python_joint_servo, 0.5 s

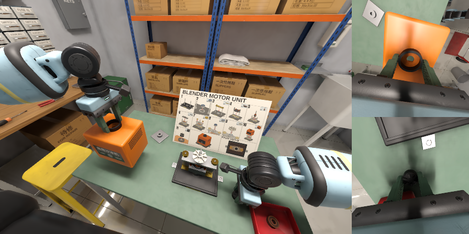R joints 113 44 -114 122 75 -70 -3, 388 -188 818, 0 -1 -100, 99 -11 0, 33. L joints 130 60 -89 113 103 -100 -42, 442 299 1059, -1 0 -100, -99 11 1, 54. Torso joints 426. Base. Head 12 40. Camera 187 17 1344, 75 15 -64, 20 -98 0
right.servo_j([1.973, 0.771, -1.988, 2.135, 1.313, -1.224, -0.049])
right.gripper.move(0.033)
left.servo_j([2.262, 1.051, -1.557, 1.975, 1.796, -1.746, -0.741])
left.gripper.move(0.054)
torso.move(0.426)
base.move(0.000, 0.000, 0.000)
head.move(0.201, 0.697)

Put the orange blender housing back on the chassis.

right.servo_j([1.979, 0.774, -1.985, 2.140, 1.314, -1.227, -0.048])
right.gripper.move(0.000)
left.servo_j([2.350, 0.747, -1.533, 1.893, 1.913, -1.747, -0.504])
left.gripper.move(0.044)
torso.move(0.424)
